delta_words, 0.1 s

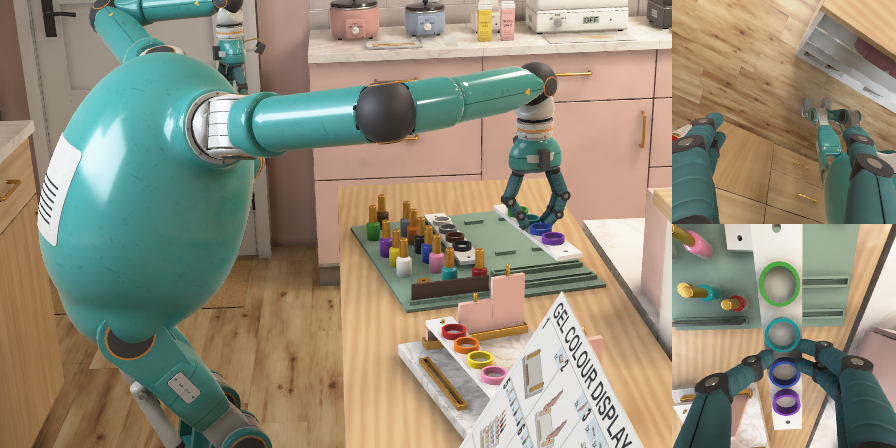R 317 604 1644, 3 100 0, 97 -3 24, 24, tips 0 -20 145, 12 22 147, -12 20 146. L -253 532 2296, 0 100 0, 42 0 -91, 126, tips 0 75 145, 12 -74 147, -12 -74 147. Base. Camera 750, -1 34 94, 100 4 0

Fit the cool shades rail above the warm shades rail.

R left 18 up 19 near 60 tipaway 0 close 15t500522490i500481493m500484494 L right 0 tipaway 0
